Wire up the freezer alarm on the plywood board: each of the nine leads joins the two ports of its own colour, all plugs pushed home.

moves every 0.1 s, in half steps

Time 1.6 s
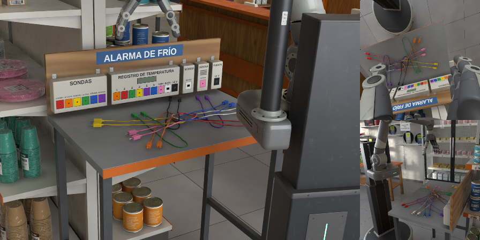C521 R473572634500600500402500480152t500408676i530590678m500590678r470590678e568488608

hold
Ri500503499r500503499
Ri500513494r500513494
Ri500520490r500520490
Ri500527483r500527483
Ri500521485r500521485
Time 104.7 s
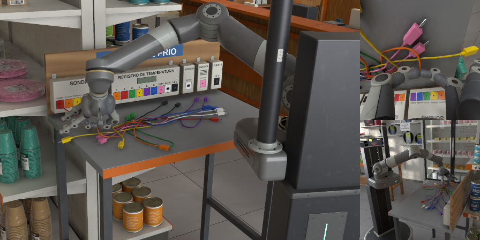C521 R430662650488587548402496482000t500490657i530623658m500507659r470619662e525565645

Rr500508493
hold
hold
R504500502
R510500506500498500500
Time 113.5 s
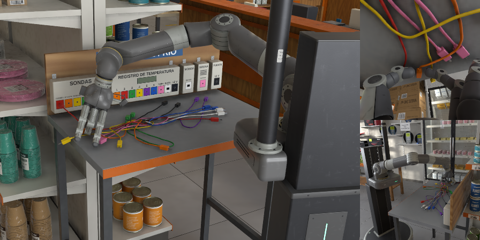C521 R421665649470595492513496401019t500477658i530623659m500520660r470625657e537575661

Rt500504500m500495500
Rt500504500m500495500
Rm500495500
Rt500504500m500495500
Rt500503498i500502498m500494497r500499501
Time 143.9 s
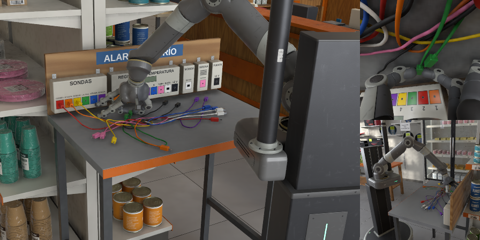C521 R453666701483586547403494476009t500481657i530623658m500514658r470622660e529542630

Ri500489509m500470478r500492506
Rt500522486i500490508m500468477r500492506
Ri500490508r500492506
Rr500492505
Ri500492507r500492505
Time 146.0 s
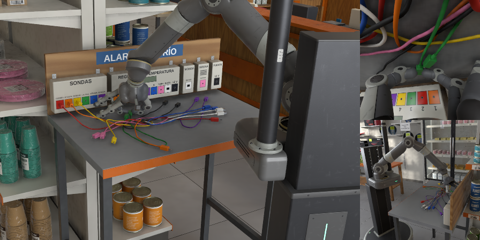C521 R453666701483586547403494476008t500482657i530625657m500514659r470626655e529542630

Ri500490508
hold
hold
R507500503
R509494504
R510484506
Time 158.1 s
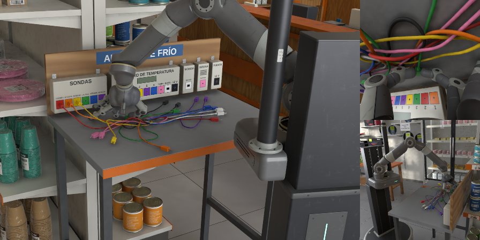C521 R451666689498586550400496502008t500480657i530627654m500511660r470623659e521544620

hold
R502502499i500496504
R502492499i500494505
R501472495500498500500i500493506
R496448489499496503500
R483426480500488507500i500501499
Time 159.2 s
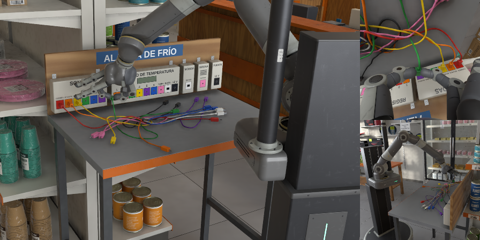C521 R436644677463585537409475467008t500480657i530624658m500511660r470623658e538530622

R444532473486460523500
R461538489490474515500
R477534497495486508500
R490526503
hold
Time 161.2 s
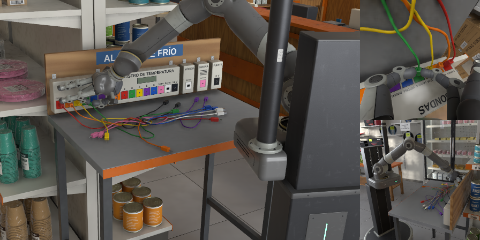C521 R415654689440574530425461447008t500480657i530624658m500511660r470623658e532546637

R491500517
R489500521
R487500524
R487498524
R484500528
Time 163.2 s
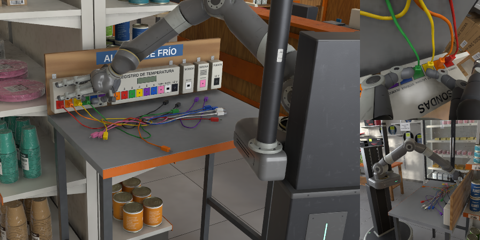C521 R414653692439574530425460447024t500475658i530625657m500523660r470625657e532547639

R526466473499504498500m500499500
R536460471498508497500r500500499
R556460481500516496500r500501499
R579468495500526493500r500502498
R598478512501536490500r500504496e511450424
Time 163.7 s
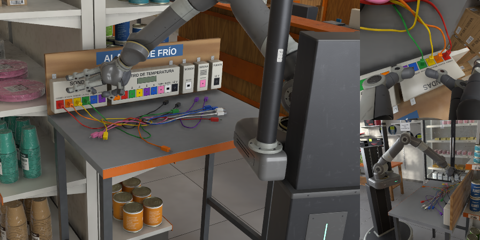C521 R427643687446575537418462456023t500476658i530625657m500522660r470622659e536533625

R613488526501544486500e507460430
R620494533500548484500e505470441
R620496533499550487500r500503498e507478456
R623500534498550485500e507484473
R624500536496550486500
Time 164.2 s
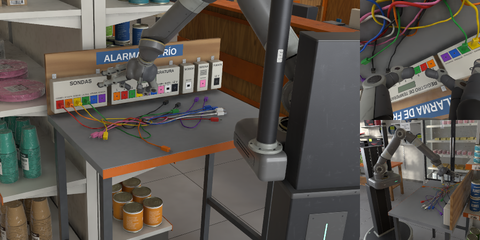C521 R461641696476580554404473497023t500476658i530624657m500522660r470623658e539524611

R621502535496550486500
R621502535494550485500
R620502538492550486500
R619502543493550488500
R616508547493550488500
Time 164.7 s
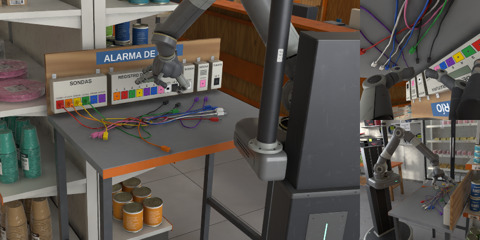C521 R495641707510584552411484543023t500476658i530624657m500522660r470625657e542523613

R612512552490550487500
R600514555489546490500
R586516551491540493500
R562514538492530495500
R539510523495518496500
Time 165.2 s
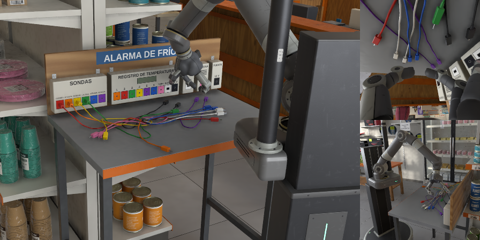C521 R521645720535587535435495576023t500476658i530624657m500522660r470625657e540530625

R519504512499508498500
hold
hold
hold
R507510503500502500500
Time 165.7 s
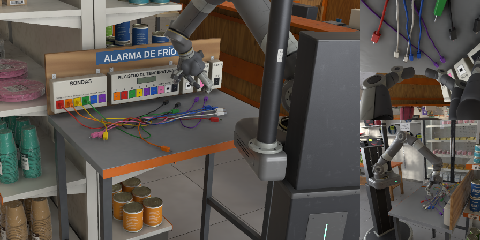C521 R523645721537587534437496578023t500476658i530624657m500522660r470625657e540531627

R511522507500506500500t500503499i500498501m500496498r500498502
R517540513500510500500t500502500i500500499m500498500r500501500
R522552517500512500500t500503499i500499501m500495498r500498502
R524554516500512500500t500499500i500502499m500500501r500500499
R520550514500510500500t500500501
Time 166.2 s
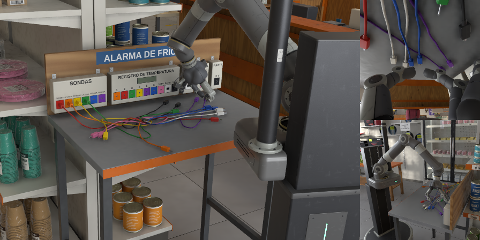C521 R528657725540587530445497584017t500478657i530624657m500518659r470622659e537538633

R512544509t500500501m500502501r500504496
R505536504501502502500r500505496
R501526502
R500520500
R498514501r500501499
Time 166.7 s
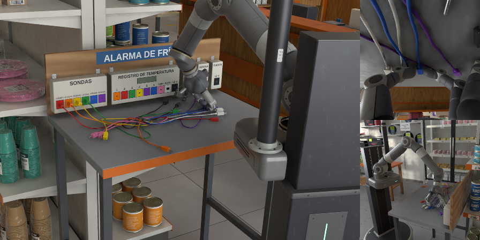C521 R530665726541587529448496585018t500479657i530625657m500520660r470625657e534543637

R500512500i500502498
R502508499t500499501
Ri500502498
R500506500i500501499
Rt500498501i500501499
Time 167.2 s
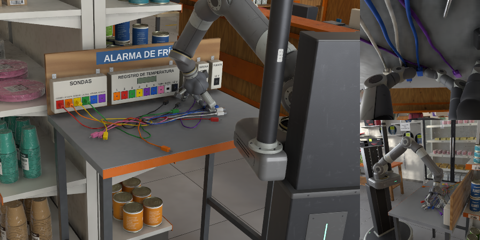C521 R529666726540587529448495585018t500479657i530627655m500520660r470625657e534543637

hold
hold
Rt500503501i500498502m500496500
Rt500504501
Rm500495500
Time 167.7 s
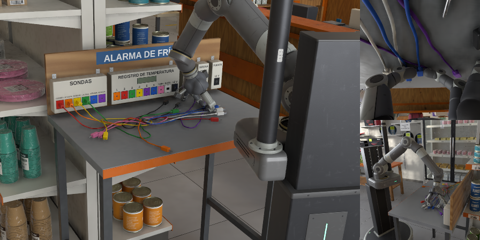C521 R529666726540587530447495585014t500481658i530627655m500518660r470625657e534543637

Rt500504500m500495500
Rt500503498i500498502m500494497r500499501
Rt500511493i500495505m500480488r500496504
Rt500519487i500491508m500469478r500493506
Rt500521486m500467476r500491507
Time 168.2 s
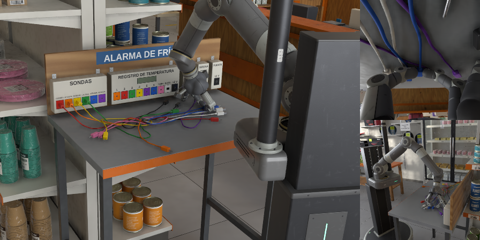C521 R529666726539587530447495585009t500483657i530626656m500515659r470618663e534543637

R502504499498500497500r500491507
Ri500490509r500494504
Rt500521486m500467476r500497502
hold
hold
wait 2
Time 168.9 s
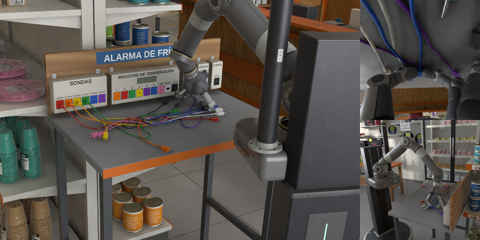C521 R529666726539587531447494585008t500484657i530624658m500515659r470605672e534543637

Ri500502498m500466476r500508494
hold
Ri500503497r500508494
Rt500522486i500500499r500508494
Ri500496504r500508494
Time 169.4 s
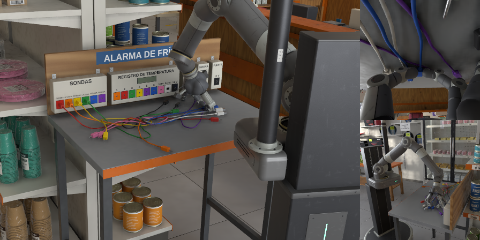C521 R529666726540587530448495585008t500484657i530627654m500515659r470609670e534543637

Ri500493507r500508494
Rm500466475r500508494
hold
hold
hold
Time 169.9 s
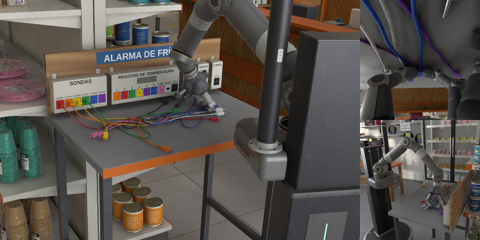C521 R529666726540587530447495585008t500484657i530626656m500515659r470613666e534543637

R502498499
R501488497
R496472493499498498500
R489454486499496498500i500502498r500508494
R481438467500488500500
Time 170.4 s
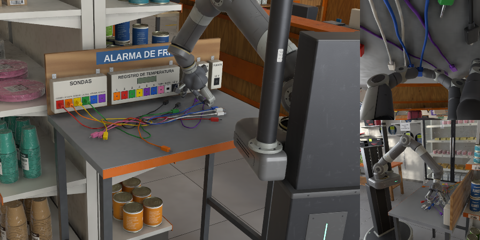C521 R528659724539587531445495583008t500484657i530623659m500515659r470616664e535539634

R469430448502480503500r500508493
R460432428504470507500r500508493
R452440415504462507500r500508493
R444454410504458507500
R435468411505456509500
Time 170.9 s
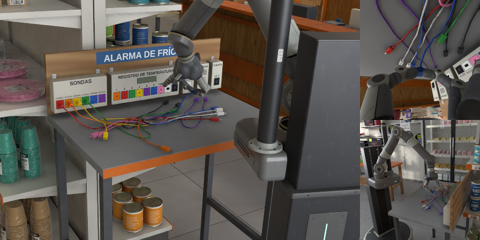C521 R514643702520587545421487559008t500484657i530625656m500515659r470625656e546521614

R425484412504452511500
R417494415503448512500
R410498423501446513500
R404500432501446513500
R398500442498446513500
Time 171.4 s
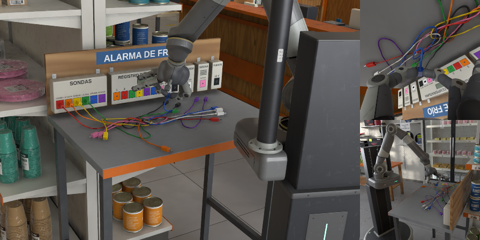C521 R488641680485586549404476513008t500484657i530625656m500515659r470626656e555513602

R391502451497446514500
R389502466497450514500
R389506478495452512500e487520549
R389512494495454512500e483530569
R390518507495458512500e480540591
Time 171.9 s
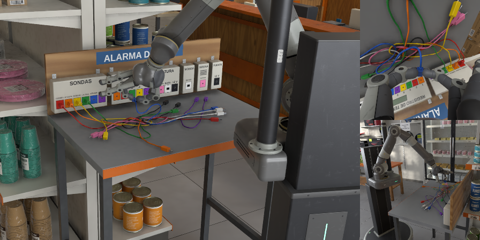C521 R457643672457584532411466469008t500484657i530625656m500515659r470626656e552518612

R395524518493462511500e484554610
R400528524493466509500e486566618
R421532528495474508500e490568604
R445534528495484508500
R468530521497492507500
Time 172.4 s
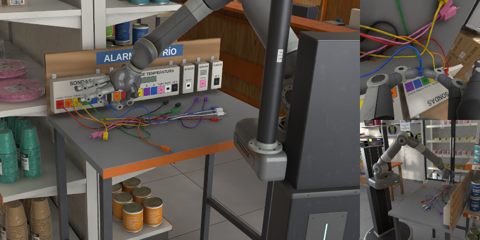C521 R435651676446583516423460450008t500484657i530625656m500515659r470626656e547533637

R488522514
R498512508
R501504506500500500500
hold
hold
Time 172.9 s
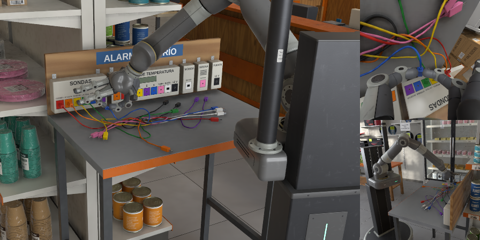C521 R434654678445582516424459450008t500484657i530625656m500515659r470626656e546537640

R491500517504500502500
R480502533505502504500
R473504544508502505500
R470504548509500504500
R474502543508500505500
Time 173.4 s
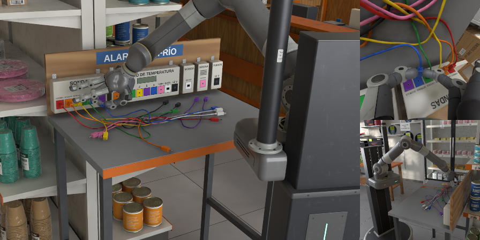C521 R427654688443579521425460448008t500484657i530625656m500515659r470626656e542541642

R479500538
R484500528
R488500519
R490498515503500501500
R493498511
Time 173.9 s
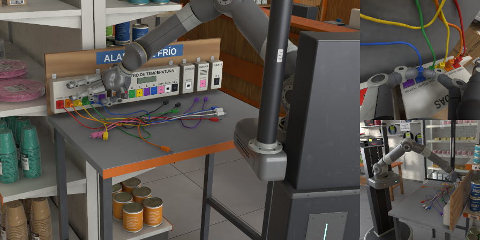C521 R423654695442578522425460447008t500484657i530625656m500515659r470626656e540547646

R491500512
R491500517
R489498521
R489498521
R488498523
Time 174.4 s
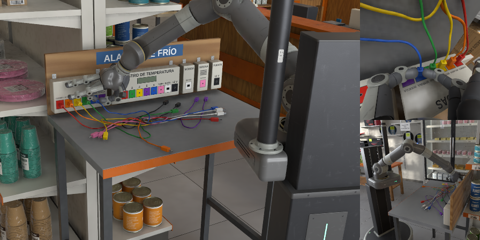C521 R421654697442579522425460447008t500484657i530625656m500515659r470627655e539549647

R487500524
R489498521r500501499
Rr500503497
hold
hold
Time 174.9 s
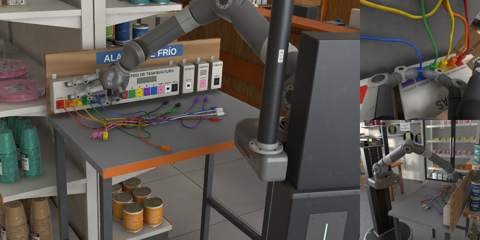C521 R421655697442578522426460447008t500484657i530625656m500515659r470629653e539550648

R490498518t500511494m500480490
Rt500500501m500499500r500499501
R491498517t500498500m500501500
R495500512t500497500m500502500
R499500505t500496500m500502500
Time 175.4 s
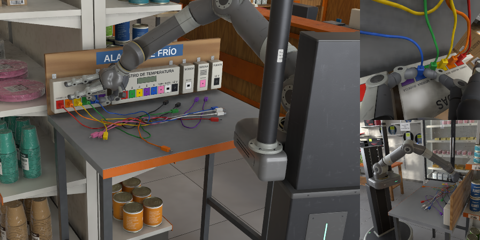C521 R421654698441578522427460445013t500481657i530625656m500518660r470629652e539550649

R501498502t500494500m500504500r500497503
R503496498m500504500r500496504
R507492496r500495504
R512484488m500501500r500496504
R517476478r500496504
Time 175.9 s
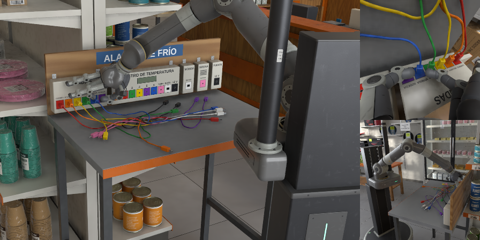C521 R423652696442578523426460446022t500476657i530625656m500522660r470625656e540548647

R526466469499506498500t500500501r500498502
R535460465501514497500r500499500
R545464466500526496500r500501499
R551474472500538493500r500504496e479442398
R553480480502544492500e473454395
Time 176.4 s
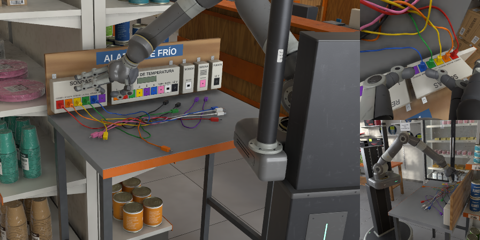C521 R434643688451580535414463465022t500476658i530625656m500522660r470622660e540532628

R554486484502546492500r500504496e472468402
R556490488501548490500r500504496e475482419
R555494491501552490500e479490438
R567496488500562488500e479496445
R586498484499578487500e472504449
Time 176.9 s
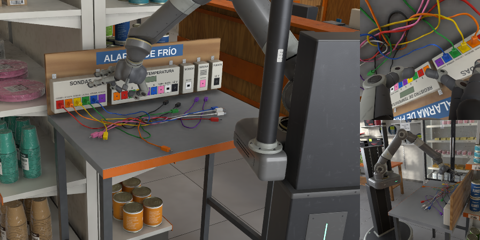C521 R453641685482583553406470514022t500476658i530625656m500522660r470622660e535526608

R595500480497588483500
R597500479495590484500
R600504480492590486500
R602504479488592488500
R602508479487592489500
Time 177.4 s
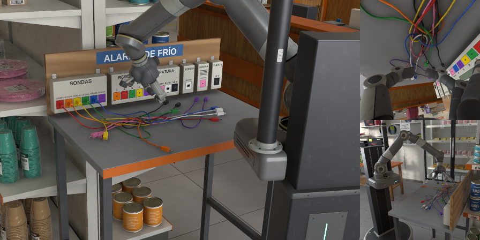C521 R481641679534586538448483584022t500476658i530625656m500522660r470622660e528530604

R600512480485590490500
R594520482484586493500
R588526483486578497500
R571524486489562497500
R548518490490542499500
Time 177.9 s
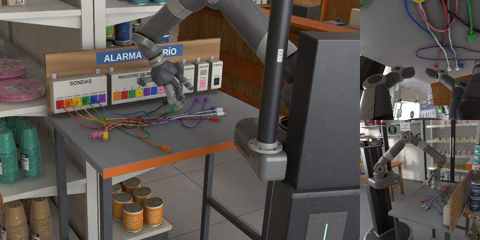C521 R504647674550587497515495599022t500476658i530625656m500522660r470622660e527535614

R525512495494524501500
hold
R502500499499502498500
hold
Rt500501500m500499500r500503497
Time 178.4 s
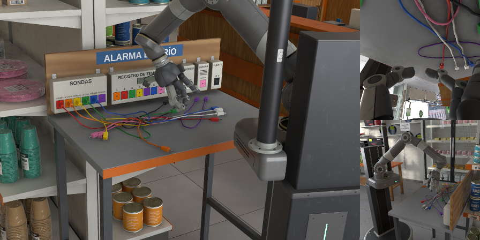C521 R506648673550586492522497598022t500476658i530625656m500522660r470622660e527535616

R504508500i500499501
R506520499t500506497i500496504m500491496r500501499
R507538496t500503500i500499500m500496500r500503497
R512554493t500506497i500498502m500491496r500502498
R512558493t500511494i500495504m500483491r500499501
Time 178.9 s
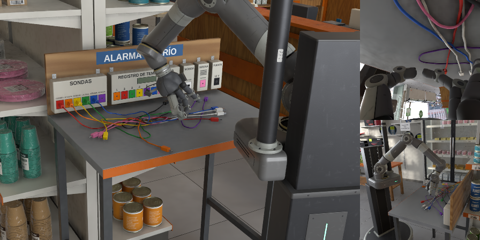C521 R509658672550586492522497598008t500482656i530623658m500513657r470620661e526538617

R509550495t500501500i500501499m500498500r500504496
R505540497t500497503i500503497m500508505
R503530501i500504496
R500520500i500503498
R500514500t500498501
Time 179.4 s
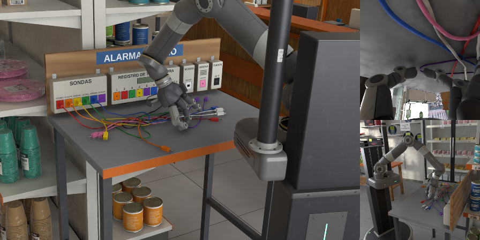C521 R509666672550587493522495597012t500481658i530627655m500517660r470619662e523542619

R501510502
hold
Ri500497503
Ri500496504
hold
Rt500501500i500496504m500499500r500505495
Rt500505500i500497502m500495500
Ri500498502
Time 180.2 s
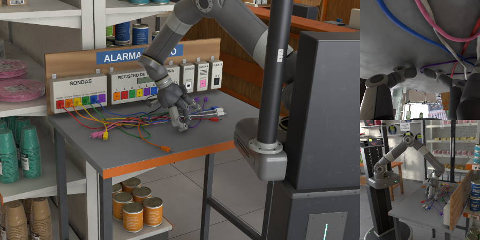C521 R509666672549587494522494597011t500482658i530626655m500516660r470619662e523542618

R503506501t500504500m500495500
Rt500504500m500495500
Rm500495500
Rt500504500m500495500
Rt500504500m500495500
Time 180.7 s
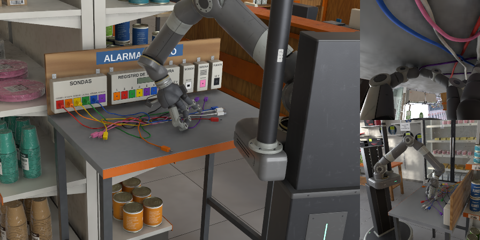C521 R509666672549587494522494597000t500487658i530627655m500509660r470619662e522542618

Rt500504500m500495500
Rt500504500m500494499
Rt500505500
hold
Rt500505499
Rt500505496i500499500m500490494r500506494
Rr500508493
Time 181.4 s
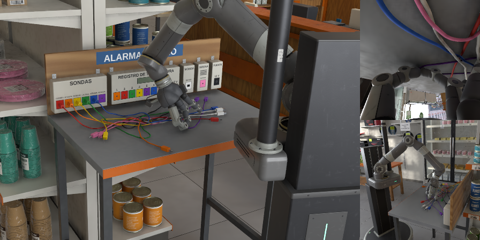C521 R509666672549587494522494597000t500490659i530626655m500508662r470620662e523542618

hold
Ri500502498
Rr500502498
hold
Ri500501499
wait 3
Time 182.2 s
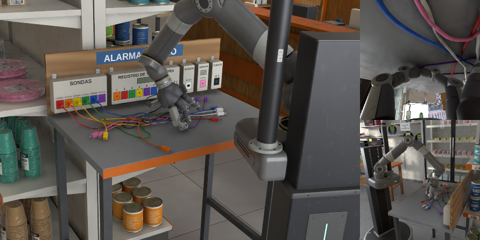C521 R509666672549587494522494597000t500490659i530626655m500508662r470626656e523542618

R503502498495496499500
R505498497495492499500
R507492491493484500500
R508486486496476500500
R510482478497466499500
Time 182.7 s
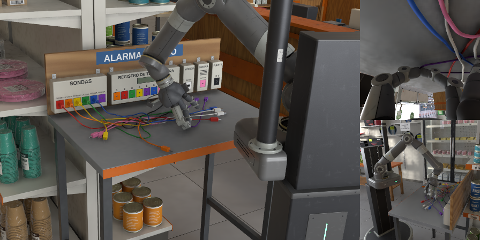C521 R511664670550587500508495600000t500490659i530626656m500508662r470626656e524538616

R514482473497456499500i500500499
R518486471499448498500
R519490465499444498500i500502498
R521492462500448500500i500505495
R523494461500456500500i500505495
